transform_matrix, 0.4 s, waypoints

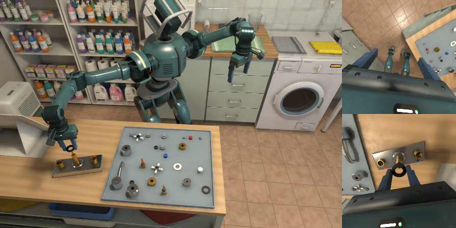R 216 -712 1021, -1 0 -100, -52 -85 0, 38. L 494 86 1191, 0 0 -100, 0 -100 0, 110. Base. Camera 1041 -785 1837, -57 46 -68, 64 77 -2
right matrix: 0.851 -0.525 -0.007 0.216 -0.525 -0.851 0.000 -0.712 -0.005 0.004 -1.000 1.021; gripper: 0.038
left matrix: 1.000 0.000 0.000 0.494 0.000 -1.000 0.000 0.086 0.000 0.000 -1.000 1.191; gripper: 0.110
base: 0.000 0.000 0.000

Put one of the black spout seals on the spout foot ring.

right matrix: 0.852 -0.524 -0.007 0.215 -0.524 -0.852 0.009 -0.712 -0.011 -0.004 -1.000 0.975; gripper: 0.024
